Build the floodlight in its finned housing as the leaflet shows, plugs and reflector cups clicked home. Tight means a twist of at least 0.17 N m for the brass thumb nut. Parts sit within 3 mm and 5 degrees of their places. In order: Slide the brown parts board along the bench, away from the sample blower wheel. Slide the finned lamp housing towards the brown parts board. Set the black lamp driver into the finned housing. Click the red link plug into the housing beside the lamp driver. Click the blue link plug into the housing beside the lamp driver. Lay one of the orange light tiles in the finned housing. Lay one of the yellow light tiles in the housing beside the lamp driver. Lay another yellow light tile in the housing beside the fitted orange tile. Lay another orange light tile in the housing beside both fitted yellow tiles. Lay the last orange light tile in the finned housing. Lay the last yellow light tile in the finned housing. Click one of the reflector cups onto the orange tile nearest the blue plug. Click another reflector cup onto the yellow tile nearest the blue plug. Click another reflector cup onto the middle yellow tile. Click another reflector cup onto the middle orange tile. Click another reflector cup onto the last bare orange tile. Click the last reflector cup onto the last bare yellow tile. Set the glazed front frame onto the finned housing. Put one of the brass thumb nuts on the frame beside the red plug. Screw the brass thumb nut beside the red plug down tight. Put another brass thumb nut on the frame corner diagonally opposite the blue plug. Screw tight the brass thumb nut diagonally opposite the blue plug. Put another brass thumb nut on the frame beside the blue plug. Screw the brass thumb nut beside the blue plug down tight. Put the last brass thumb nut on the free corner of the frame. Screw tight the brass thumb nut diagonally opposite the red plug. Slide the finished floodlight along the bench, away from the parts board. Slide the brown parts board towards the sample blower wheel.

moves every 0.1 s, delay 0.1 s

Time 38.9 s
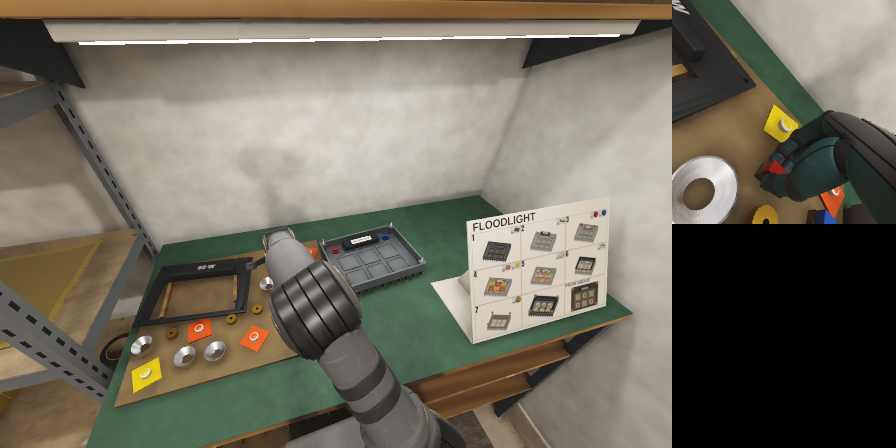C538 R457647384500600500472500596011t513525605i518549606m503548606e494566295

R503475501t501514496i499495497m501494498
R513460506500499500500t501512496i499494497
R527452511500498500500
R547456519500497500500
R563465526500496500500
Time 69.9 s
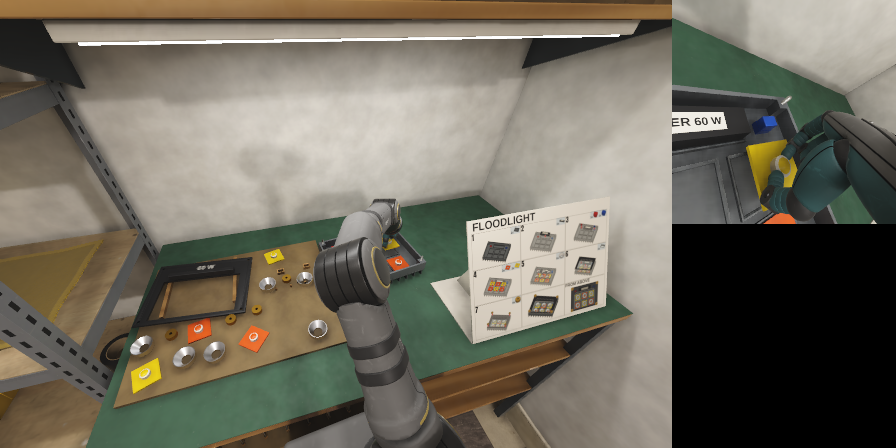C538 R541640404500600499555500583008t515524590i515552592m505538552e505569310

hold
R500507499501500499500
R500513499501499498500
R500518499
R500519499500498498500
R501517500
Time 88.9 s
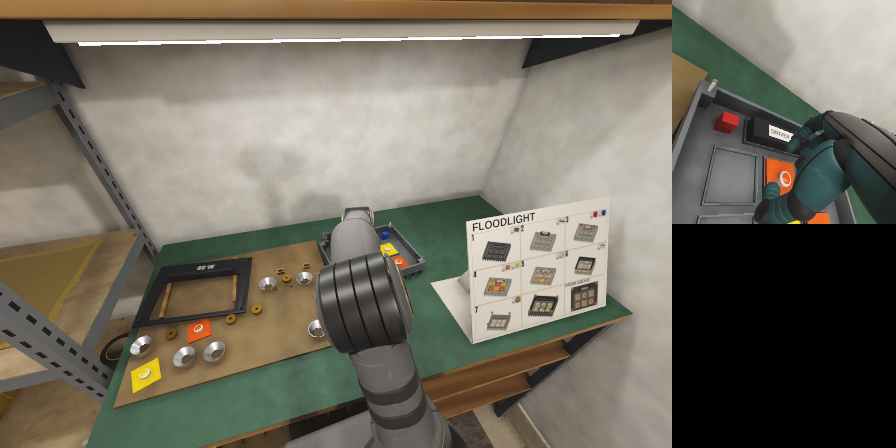C538 R511634390501600502515498599025t513513591i514565592m505537559e506558292

R424502458499467501500
R424503458499465500500m500500501
R426502459499464500500
R427502460499464500500
R428502460499464500500
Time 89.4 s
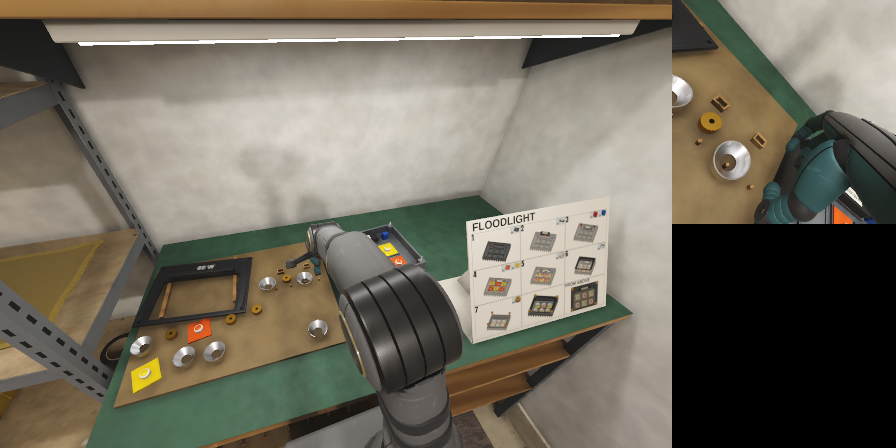C538 R481635374501600501469499595025t513514591i514565592m505537562e513554282

R428502461499464501500
R427502460499464501500
R427502460499465501500
R425502459499465501500
R424502459499466500500
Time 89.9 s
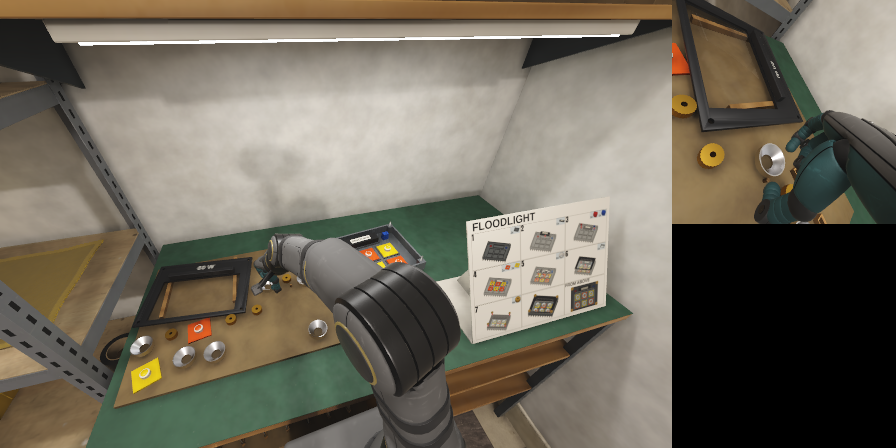C538 R453636358500600501429500570025t513514591i514565592m505537562e512554282

R423503458499467500500e472511508
R424504459499469501500e468514508
R427509460499472501500
R435515464500475501500
R454522474500482501500
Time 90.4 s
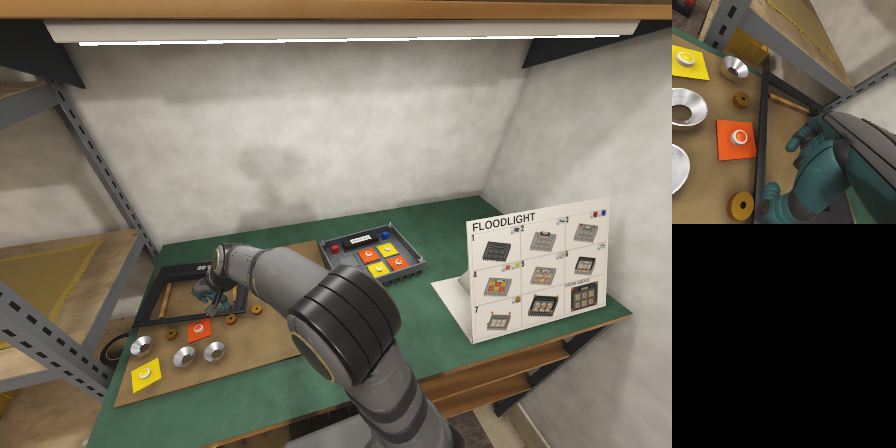C538 R423638342501600500406501534025t513514591i514565592m505537562e501558286

R473526485500488501500
R489521494
hold
hold
hold
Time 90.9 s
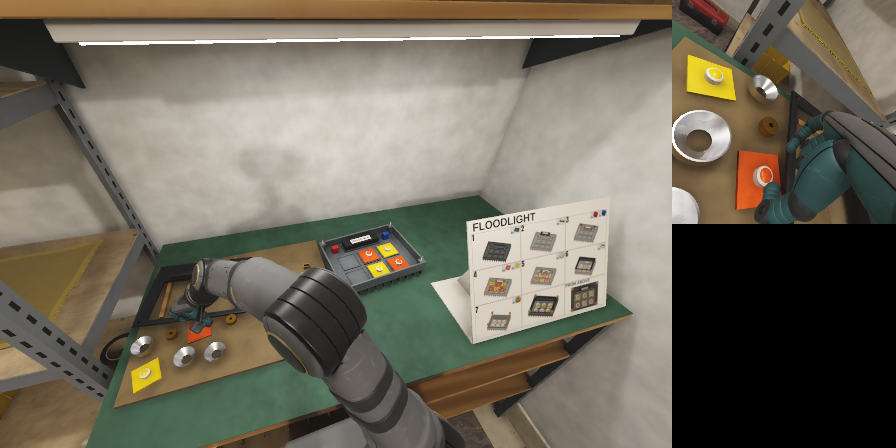C538 R414646337500600500402500521025t513514591i514565592m505537562e494563289

hold
hold
R502507500t500505500i500495500
R503515500
R503520500i500495500
R502519501i501495500
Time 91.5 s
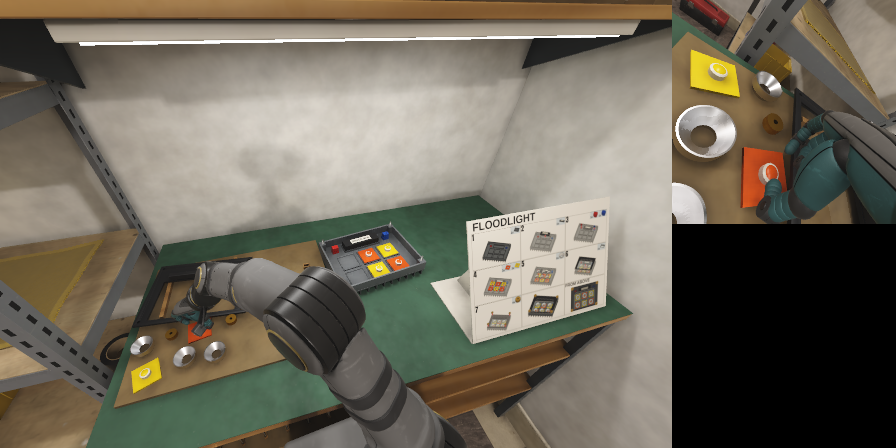C538 R414648337500600500402500521019t513517591i514561592m505537562e494564290

R502513501i501495500
R501507501t501502500i501495500
Rt501503500i501495500
Rt501504500i500495500
Rt500504500i500495500
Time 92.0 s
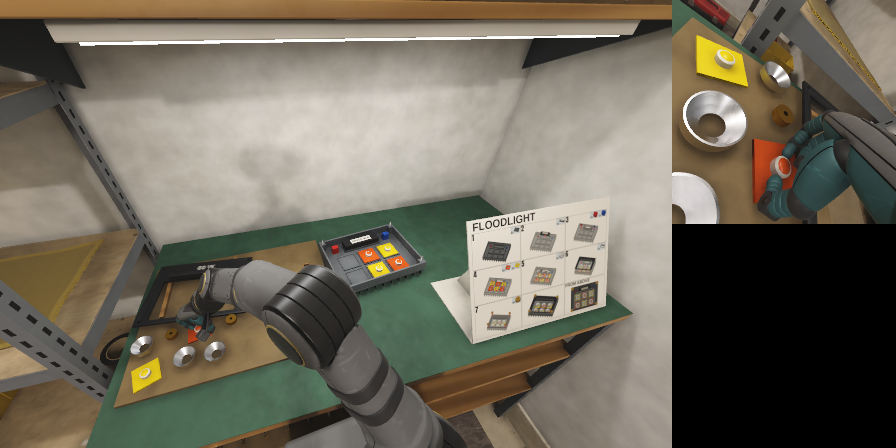C538 R414652337500600500402500521012t514521591i515553591m505537562e493565292

Rt501504500i500499500
Rt500500499
R501499500t500502498i501497498m500500499
R501490500t500504498i501494498m500500497
R503478501t500505498
R515467506t500502499i500496498m500500497
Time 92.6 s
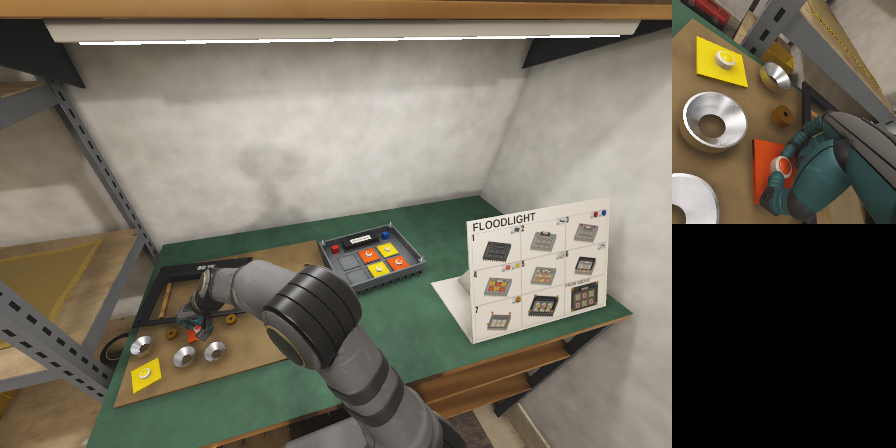C538 R414651337500600500402500521008t514523590i515552591m505537560e493565292

R531462513m500500497
R550468520
R564476526m500500497
R572484529499501499500t500503499i501495498
R576489530i501494498m500500498
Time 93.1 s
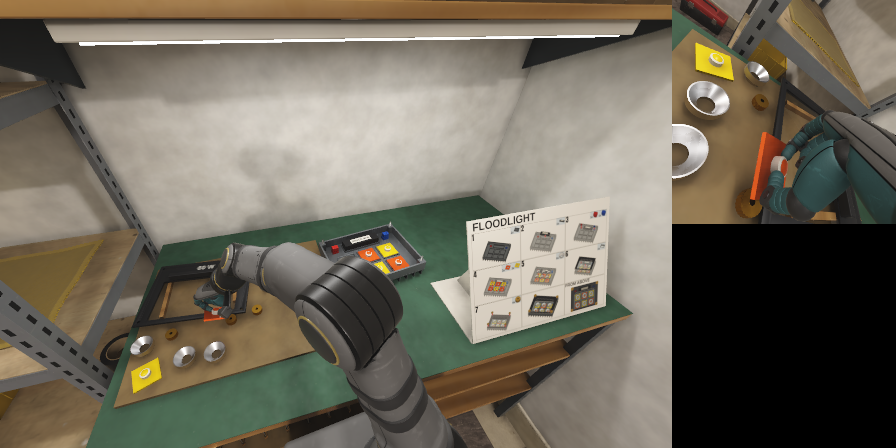C538 R429640343500600500402500521008t515524590i515552591m505537556e503559289

R578491530500502499500m500500498
R578491530t500505498i501492497
R578491530500501500500m500501498
R578491530500501500500
R578492530499501500500
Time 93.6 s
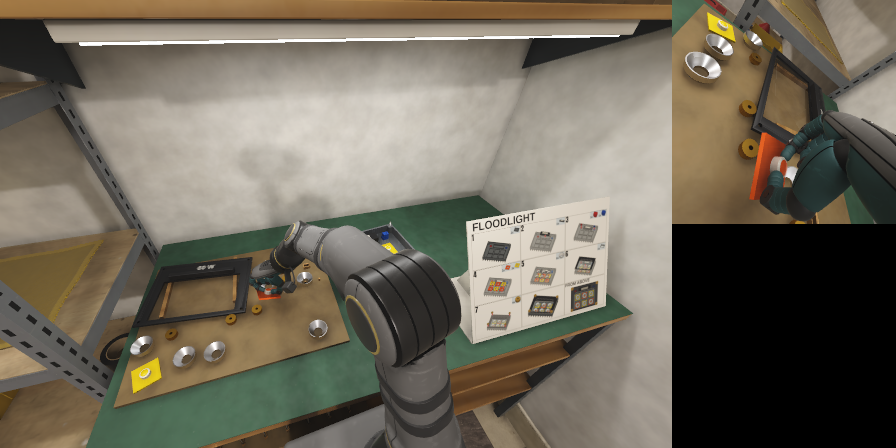C538 R459636355500600500403500523008t515524591i515551592m506538553e515555288

R578491530499502500500e511500506
R577491530e508502510
R577491530
R578492530500501499500
R577494530
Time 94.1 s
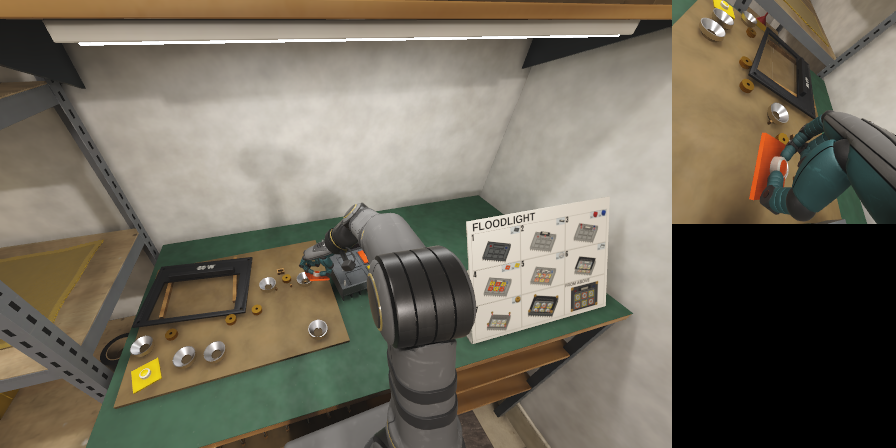C538 R489633366500600500403500525008t515524591i515551592m505538553e519555291

R572502527500502499500
R562512524
R543521516500501500500
R524526509
R511521504
